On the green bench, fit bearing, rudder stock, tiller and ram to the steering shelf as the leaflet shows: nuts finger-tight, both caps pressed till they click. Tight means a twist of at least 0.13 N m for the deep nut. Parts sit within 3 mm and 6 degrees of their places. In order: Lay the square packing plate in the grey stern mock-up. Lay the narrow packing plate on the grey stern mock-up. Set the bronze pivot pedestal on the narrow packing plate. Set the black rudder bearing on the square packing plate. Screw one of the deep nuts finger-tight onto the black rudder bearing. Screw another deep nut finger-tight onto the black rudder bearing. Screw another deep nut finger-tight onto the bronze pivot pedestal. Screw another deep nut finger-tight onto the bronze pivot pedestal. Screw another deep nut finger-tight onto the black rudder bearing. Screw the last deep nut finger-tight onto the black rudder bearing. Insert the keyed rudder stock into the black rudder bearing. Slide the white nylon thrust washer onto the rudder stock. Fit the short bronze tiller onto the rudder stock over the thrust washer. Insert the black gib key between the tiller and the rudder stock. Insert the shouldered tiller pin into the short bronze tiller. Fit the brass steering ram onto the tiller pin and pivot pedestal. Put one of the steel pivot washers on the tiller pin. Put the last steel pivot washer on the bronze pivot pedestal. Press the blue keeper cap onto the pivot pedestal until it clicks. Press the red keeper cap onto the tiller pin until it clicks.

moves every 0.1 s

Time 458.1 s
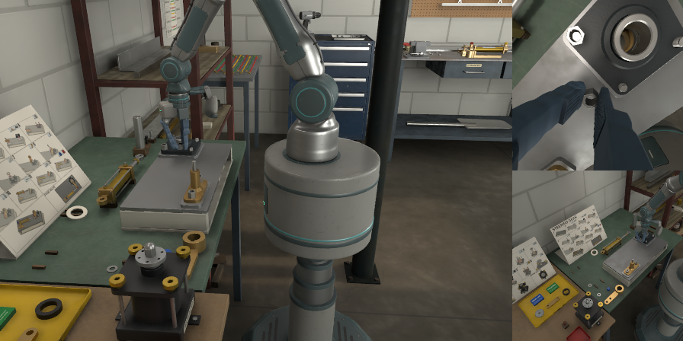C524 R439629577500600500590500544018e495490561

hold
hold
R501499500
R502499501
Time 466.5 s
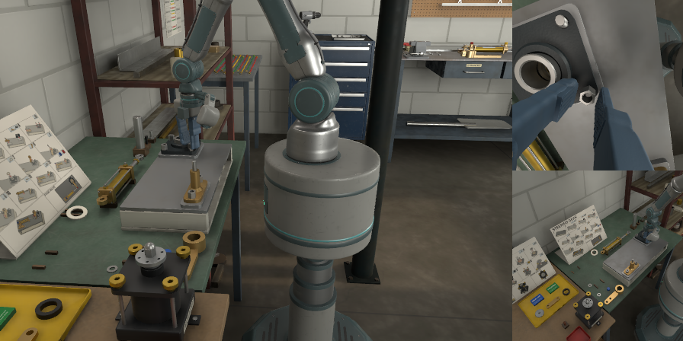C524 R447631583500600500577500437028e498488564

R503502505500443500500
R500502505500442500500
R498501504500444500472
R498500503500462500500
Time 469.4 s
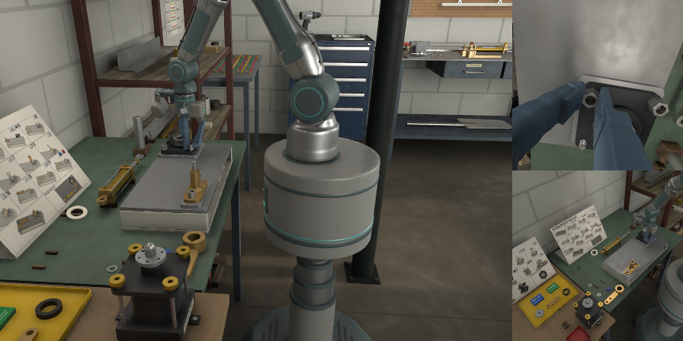C524 R442633586499600499405499530018e495491566

R504498502501558498500
R505498502501558498500
R505498501500558498500
R506498500500557498500
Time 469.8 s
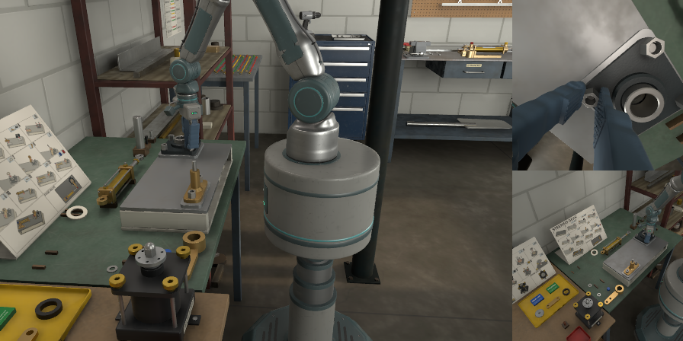C524 R443633587499600500463500593018e495490566

R505498499500553498510
R504498500500534498500
hold
hold
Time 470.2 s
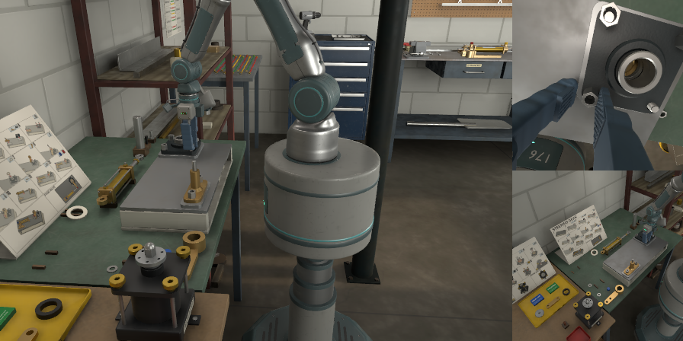C524 R445632587500600500514500599028e496490566

hold
R501499500500500500500
hold
hold
hold
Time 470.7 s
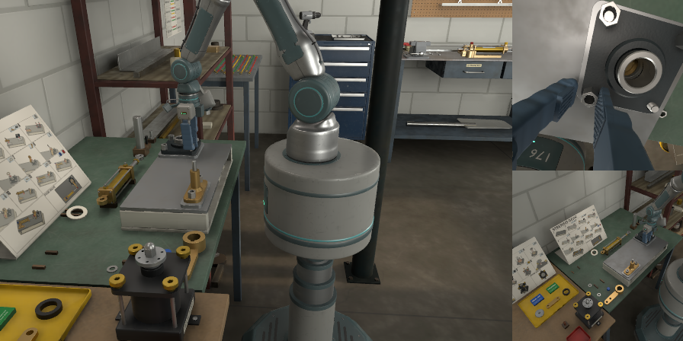C524 R445632587500600500514500599028e496490566

R498499500500476500500
R496498500499451500500
R495496499499442500500
R495495497499442501500
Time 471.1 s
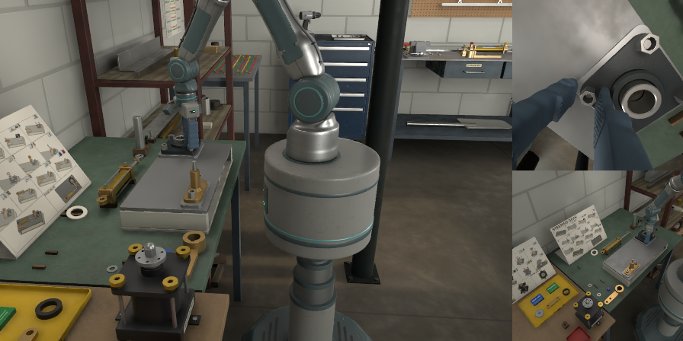C524 R443632587501600500447501585028e495491566

R496496495500442501500
R497497494500443501500
R499498494499443500500
R500499494499442500500
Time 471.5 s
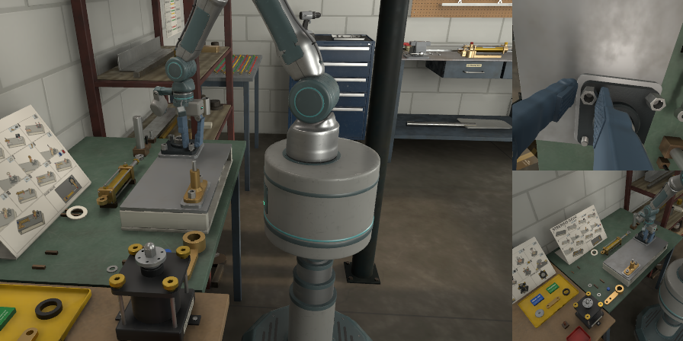C524 R441631585501600500401501514028e495490565

R501499493499442501500
R502499493500443501500
R504499494500443500500
R505499494499442500500
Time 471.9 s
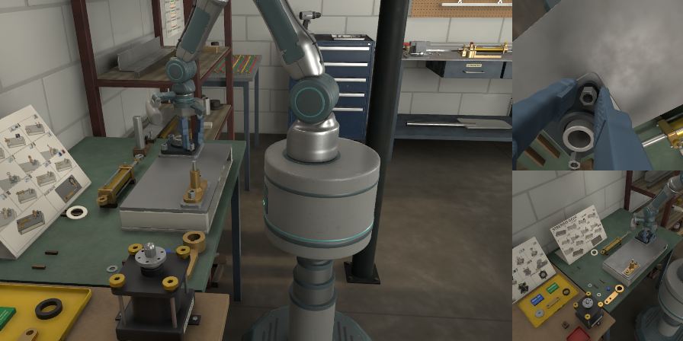C524 R442631583500600501419501442028e495490564

R506498496499442500500
R507498497499442500500
R507499498499443500500
R507500499499443500500
